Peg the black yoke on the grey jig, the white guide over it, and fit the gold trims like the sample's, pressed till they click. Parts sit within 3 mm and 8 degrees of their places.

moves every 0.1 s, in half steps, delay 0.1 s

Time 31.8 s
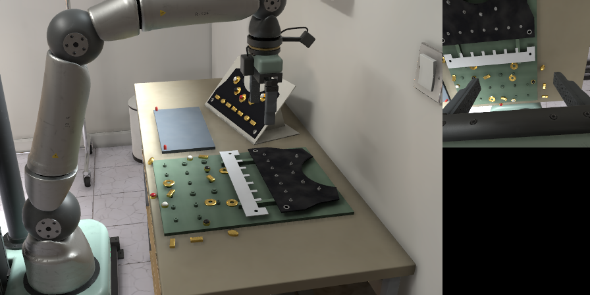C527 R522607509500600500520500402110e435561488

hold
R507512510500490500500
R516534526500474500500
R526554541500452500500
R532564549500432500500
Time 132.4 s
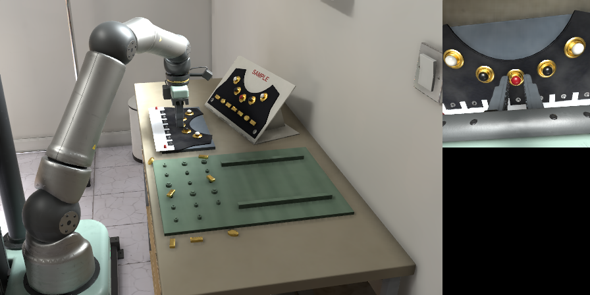C527 R469662613500600500519500402021e442577531

R500486500
R500474500
R504480500
R508492503
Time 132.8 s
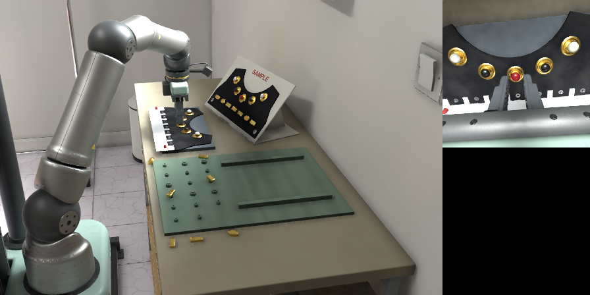C527 R469658613500600500519500402021e442576530

R508500503
hold
hold
R498500501500500500479
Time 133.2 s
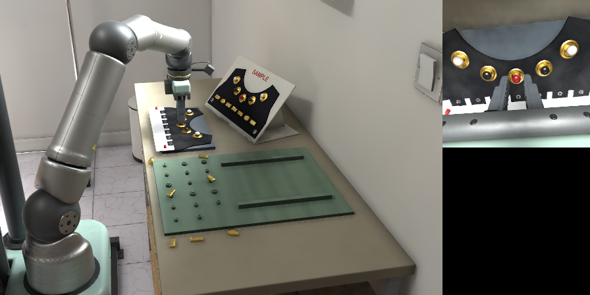C527 R470658613500600500519500402021e442577530

hold
hold
hold
R500502500
R502506499
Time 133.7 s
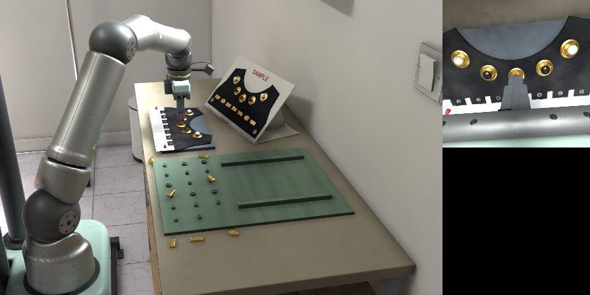C527 R470658614500600500519500402000e442577530

R502510499
R500508500
hold
hold
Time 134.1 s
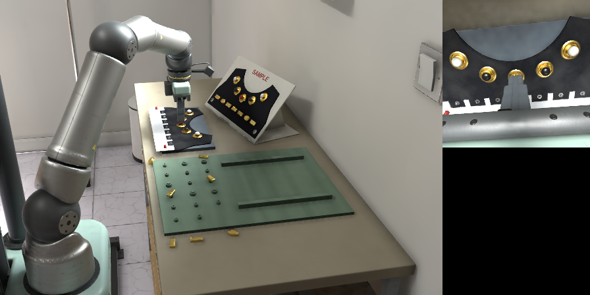C527 R470659613500600500519500402000e442577531

R500514500
R500522500
R500530500
R499536498
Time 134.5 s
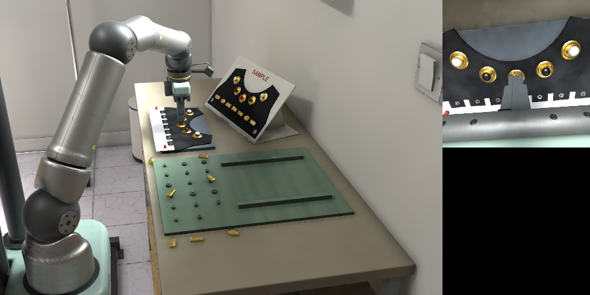C527 R470659613500600501519501402000e443577531

R497536499
R497534499
R497524499
R499514498
R497508499
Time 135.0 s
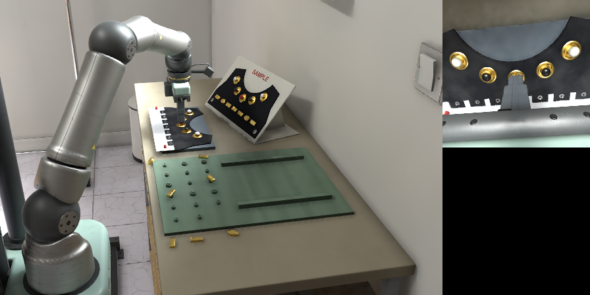C527 R470659613500600501519501402000e442577530

R497504499
hold
hold
R501478497500496500500
R504454487500490500534
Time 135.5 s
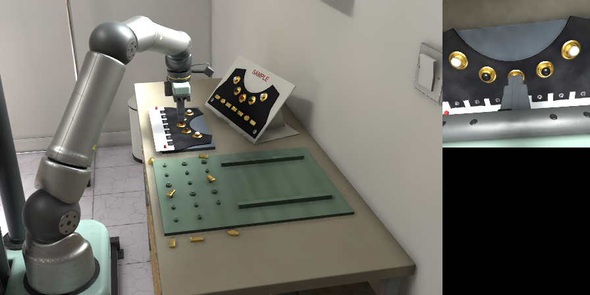C527 R470659613500600500519500402000e442577530

R517446455500470500500
R529456426500448500500
R538470408500434500500
R539486405498426501500
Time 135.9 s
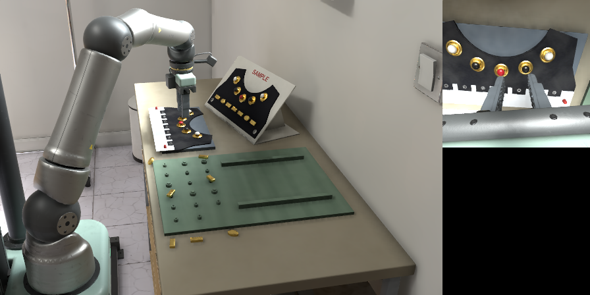C527 R474649604500600501541500409034e441572521

R539496405498422501500
R537500406500422500500
R536506405500424500500
R537512406499432498500
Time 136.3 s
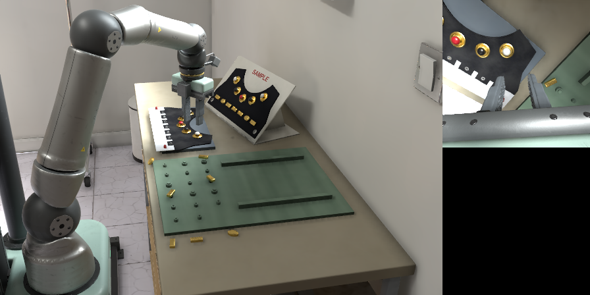C527 R483648580500600501588500452034e438565504

R528520424499450498500
R520526451498468501500
R510518477498484501500
hold
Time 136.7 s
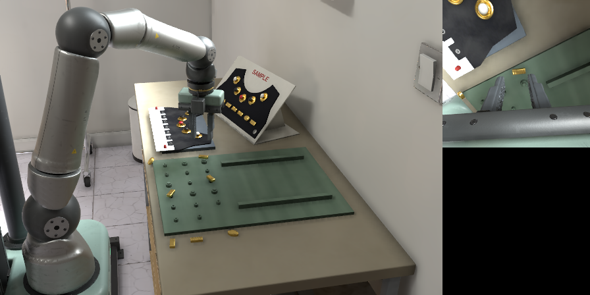C527 R489652566500600500599500484034e436563499

hold
hold
R500530500
R500558500
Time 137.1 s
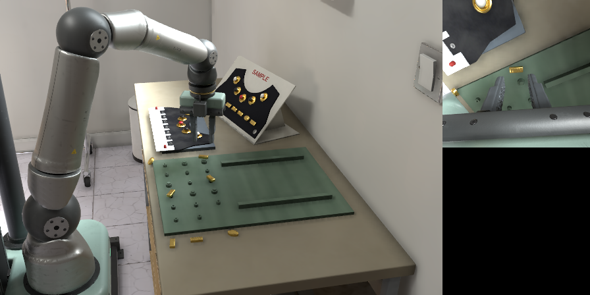C527 R489653566500600500599500484034e437563499

R501556502
R500538500
R500520500
hold
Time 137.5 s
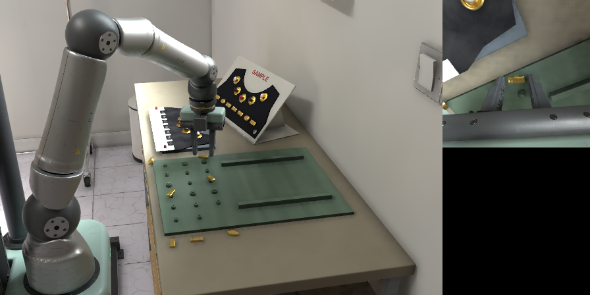C527 R489663566500600500599500484034e440565501

R500500500
R500500500500500500466
hold
hold
